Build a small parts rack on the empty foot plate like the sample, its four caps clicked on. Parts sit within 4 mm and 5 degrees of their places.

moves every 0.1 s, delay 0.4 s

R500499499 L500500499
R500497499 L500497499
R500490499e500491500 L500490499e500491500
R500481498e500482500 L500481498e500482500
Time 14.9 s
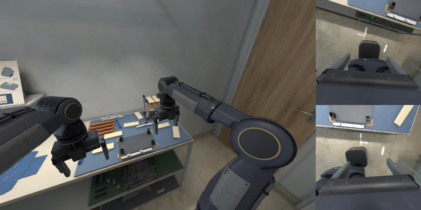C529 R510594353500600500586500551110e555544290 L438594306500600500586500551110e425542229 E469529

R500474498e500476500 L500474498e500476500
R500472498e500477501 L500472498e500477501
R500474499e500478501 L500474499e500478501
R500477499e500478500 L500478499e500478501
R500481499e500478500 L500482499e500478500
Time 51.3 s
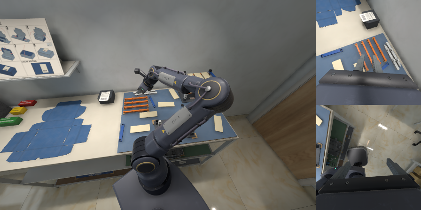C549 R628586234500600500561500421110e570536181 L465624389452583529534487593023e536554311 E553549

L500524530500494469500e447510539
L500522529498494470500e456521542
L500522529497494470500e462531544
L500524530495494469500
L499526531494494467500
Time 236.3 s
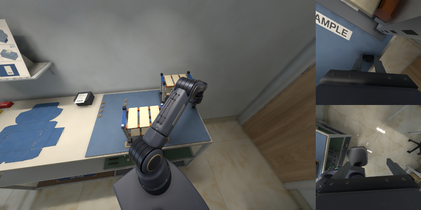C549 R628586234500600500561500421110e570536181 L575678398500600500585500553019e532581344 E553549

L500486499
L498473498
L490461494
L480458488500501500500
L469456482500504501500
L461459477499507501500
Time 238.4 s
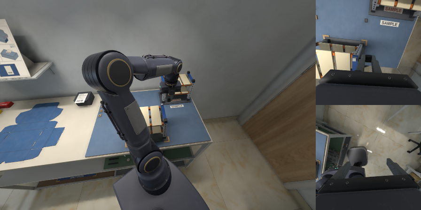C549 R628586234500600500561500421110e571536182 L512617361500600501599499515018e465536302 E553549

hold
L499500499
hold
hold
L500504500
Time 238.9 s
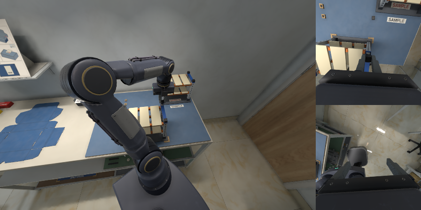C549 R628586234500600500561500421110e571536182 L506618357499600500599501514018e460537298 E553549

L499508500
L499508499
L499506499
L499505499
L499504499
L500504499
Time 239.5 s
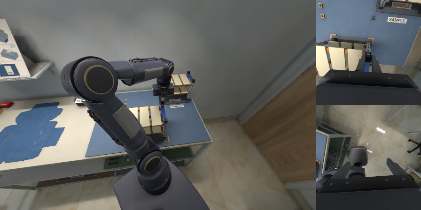C549 R628586234500600500561500421110e571536182 L506620357499600500599501514018e461537299 E553549

L500504499
L499505499
L499506499
L499507499
L499510499500501500500
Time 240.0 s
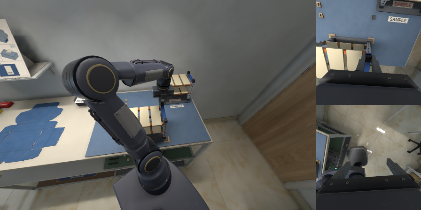C549 R628586234500600500561500421110e571536182 L506623357499600500599501514018e462536299 E553549

L499511499
L499513499
hold
hold
hold
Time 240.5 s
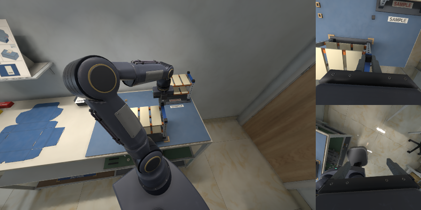C549 R628586234500600500561500421110e571536182 L506624358500600501599500514018e462536300 E553549

L498509499
L498505499
L499502500
L499500500
L499498499
L499497499
hold
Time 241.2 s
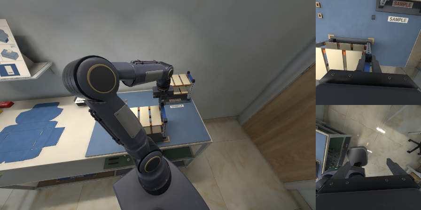C549 R628586234500600500561500421110e571536182 L506623358500600501599500513018e462536299 E553549

hold
hold
L500500499
L500501499500500500513
hold
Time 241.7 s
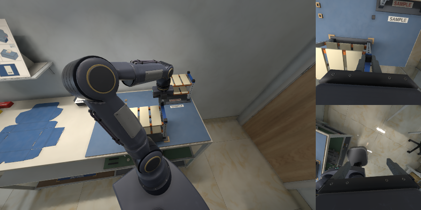C549 R628586234500600500561500421110e571536182 L506623357500600500599500513018e462536299 E553549

hold
hold
hold
hold
hold
hold
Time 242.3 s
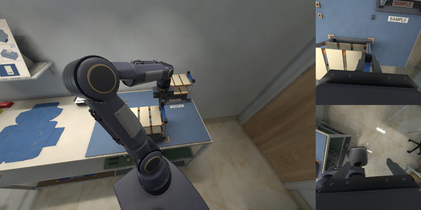C549 R628586234500600500561500421110e571536182 L506623357500600500599500513031e462536299 E553549

L498489499
L498481501500499499500
L497485511501496499500
L497497522501492498505
L496507529500484497500
L496511530500476495500
L497512530500470494500
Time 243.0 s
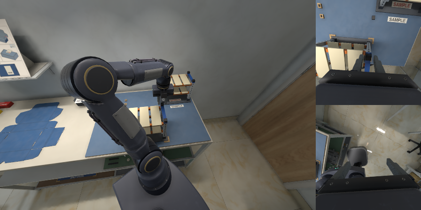C549 R628586234500600500561500421110e571536182 L506619358501600501599499514031e461537299 E553549

L497512528500467494500
L497514528499466493500
L497515527498467493500
L498517525497467492500
L498519523497467492500
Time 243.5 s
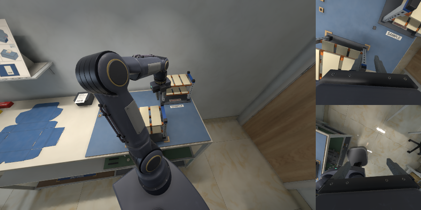C549 R628586234500600500561500421110e571536182 L504623373507600502586493550036e471536306 E553549

L498522520496467493500
L498524518495467493500
L498526515495467492500
L499527513494468491500
L499530510494471492500
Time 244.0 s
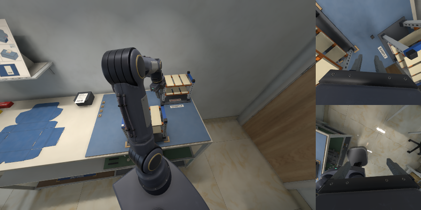C549 R628586234500600500561500421110e571536182 L503632386518598504542488590036e480538317 E553549

L499534509495476494500
L499543506496484496500
L500549505498492498500
L500543502
L499530500
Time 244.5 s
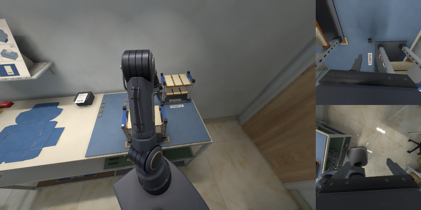C549 R628586234500600500561500421110e570536182 L503646394528596507487497599036e486544328 E553549

L499514499
hold
hold
hold
L500499499
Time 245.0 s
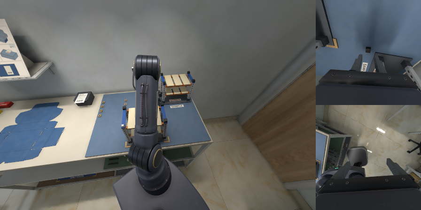C549 R628586234500600500561500421110e570536181 L503667396530595507476500597036e489553339 E553549

hold
L501499498
hold
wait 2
L501506500500501500500
L502512501500502500500
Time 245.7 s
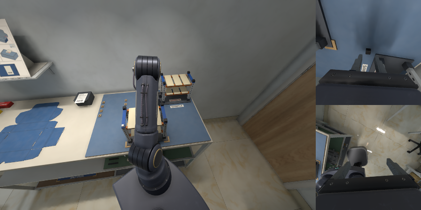C549 R628586234500600500561500421110e570536181 L503667395530595507476500597036e490553339 E553549

L502517501
L502518500501501500500
L502516499
L501512499500500500464
L500507499
L500503500
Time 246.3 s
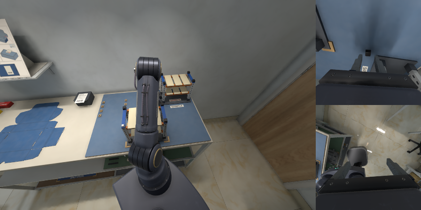C549 R628586234500600500561500421110e570536181 L504672396530595507478500598036e490557343 E553549

hold
hold
hold
hold
hold
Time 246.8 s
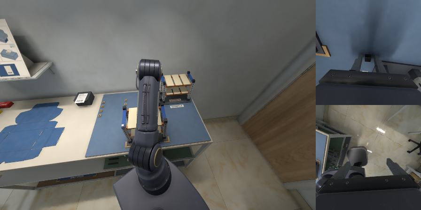C549 R628586234500600500561500421110e570536181 L505677396530595507478500598031e491559345 E553549

hold
L500488496
L500475493
L501462488
L500455484
L494447485
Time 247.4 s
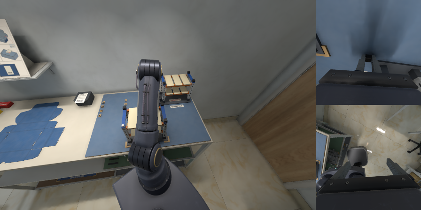C549 R628586234500600500561500421110e570536181 L505676396530595507478500598018e491558344 E553549

L486444486
L473446483500501500500
L461453478
L453462474500502500500
L450468471
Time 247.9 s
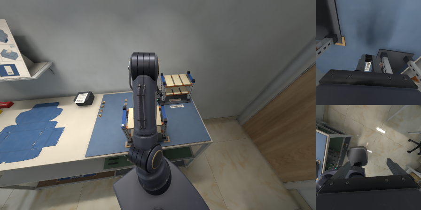C549 R628586234500600500561500421110e570536181 L503656390530595507478499598018e488547332 E553549

L449471467499502500500
L452474464499502500500
L455474459
L459473455500502500500
L466473450500502500500e479502442
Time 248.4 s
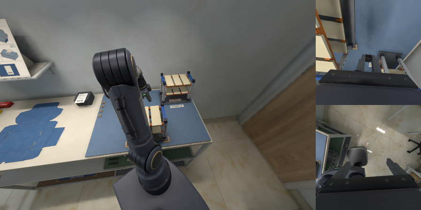C549 R628586234500600500561500421110e571536182 L480633376530595507481499598018e470536306 E553549

L472473446500503500500e484505438
L478474442e489509435
L483475441499502500500e494512436
L485479440e501515438
L487484442499502501500e506517443
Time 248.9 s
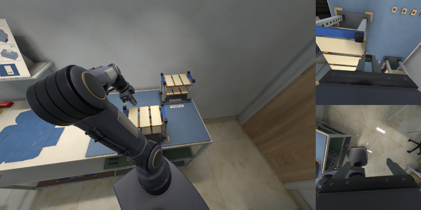C549 R628586234500600500561500421110e571536182 L461620353531595506484499599018e458536278 E553549

L490496451e507516455
L493508466
L497517483
L499520494
L500513500
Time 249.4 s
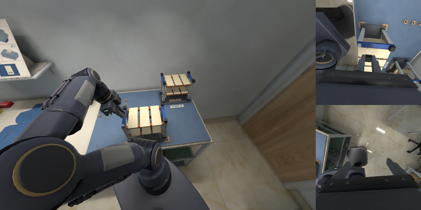C549 R628586234500600500561500421110e571536182 L454611324530595505487499599018e458544247 E553549

L500505500
L500500500
hold
hold
hold
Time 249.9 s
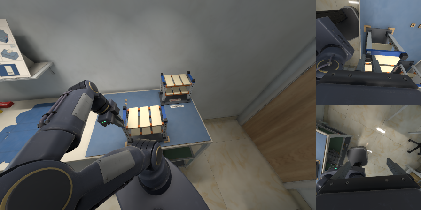C549 R628586234500600500561500421110e571536182 L453618319530595504487500599018e459545244 E553549

L499500501
hold
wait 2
L500504501500500499500
L501507502
L501507501
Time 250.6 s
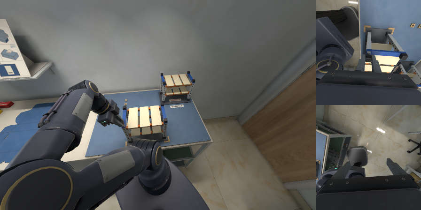C549 R628586234500600500561500421110e571536182 L453618320530595504487500599018e459545245 E553549

L500505500
L499505500
L499505500
L500505500
L500505500
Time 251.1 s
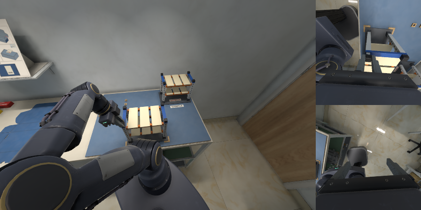C549 R628586234500600500561500421110e571536182 L453621320531595504487500599018e458545246 E553549

L500505500
L500505500
L500508500
L500510500
L500511500
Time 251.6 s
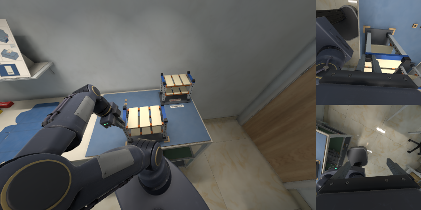C549 R628586234500600500561500421110e571536182 L453623320531595504487500599018e457545247 E553549

L500513500
hold
L500513501499500501500
hold
hold
